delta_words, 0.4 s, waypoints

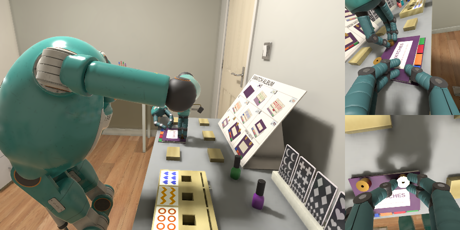R 57 357 839, 0 100 -2, -10 -2 -99, 15, tips 0 -17 145, 12 16 146, -12 14 146. L -17 360 941, 38 43 -82, -90 36 -23, 7, tips 0 12 145, 12 -12 146, -12 -12 147. Base. Camera 388, 1 31 95, 100 -3 0

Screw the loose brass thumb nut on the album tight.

R right 2 near 1 cw 52 tipright 1 close 15t500509497i500492497m500494498 L left 1 down 9 away 1 tipaway 1 tipleft 1 open 8t500509503i500500501m500502500 B500500500
